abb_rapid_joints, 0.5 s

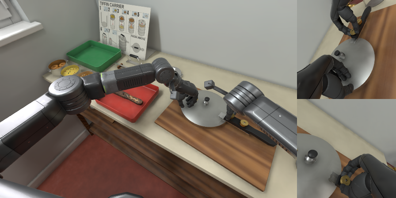R joints 112 73 -106 110 57 -74 75, 520 -411 869, 0 0 -100, 85 -53 0, 17, tips 13 31 124, 24 60 125, 6 65 125, -10 43 56, -22 42 51. L joints 96 -15 -88 47 92 -53 -9, 553 -241 852, 0 0 -100, -37 93 0, 14, tips 15 -32 124, 20 -61 126, 4 -61 125, -12 -62 122, -28 -64 109. Torso joints 191. Base. Camera 118 -206 1368, 64 20 -75, 23 -97 -7
T_ROB_R: MoveAbsJ [112.0,72.8,-105.5,110.1,56.8,-73.9,74.9], vmax, fine, tool0;
T_ROB_R: g_MoveTo 17.0;
T_ROB_R: Set_thumb [13.4,30.7,124.1];
T_ROB_R: Set_index [24.3,60.2,125.3];
T_ROB_R: Set_middle [6.2,65.1,125.2];
T_ROB_R: Set_ring [-9.9,43.3,55.9];
T_ROB_R: Set_little [-21.8,42.1,51.0];
T_ROB_L: MoveAbsJ [96.1,-14.7,-88.4,46.7,91.9,-53.1,-8.9], vmax, fine, tool0;
T_ROB_L: g_MoveTo 14.0;
T_ROB_L: Set_thumb [15.2,-32.2,124.4];
T_ROB_L: Set_index [20.5,-60.9,125.5];
T_ROB_L: Set_middle [4.1,-61.5,125.2];
T_ROB_L: Set_ring [-12.4,-62.0,121.7];
T_ROB_L: Set_little [-27.7,-64.1,109.3];
Set_torso [191.4];
Set_base [0.0,0.0,0.0];

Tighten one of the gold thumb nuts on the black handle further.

T_ROB_R: MoveAbsJ [110.6,67.3,-104.3,108.1,56.1,-86.4,92.3], vmax, fine, tool0;
T_ROB_R: g_MoveTo 1.9;
T_ROB_R: Set_thumb [18.1,48.7,118.5];
T_ROB_R: Set_index [22.1,50.7,122.1];
T_ROB_R: Set_middle [5.4,54.7,121.2];
T_ROB_R: Set_ring [-10.0,43.5,55.6];
T_ROB_R: Set_little [-21.2,41.8,51.1];
T_ROB_L: MoveAbsJ [96.0,-14.8,-88.6,46.5,91.8,-53.2,-8.9], vmax, fine, tool0;
T_ROB_L: g_MoveTo 14.9;
T_ROB_L: Set_thumb [15.3,-32.1,124.4];
T_ROB_L: Set_index [21.4,-63.1,125.6];
T_ROB_L: Set_middle [4.1,-61.0,125.3];
T_ROB_L: Set_ring [-12.5,-62.4,121.7];
T_ROB_L: Set_little [-27.7,-64.3,109.2];
Set_base [0.1,-0.1,0.0];
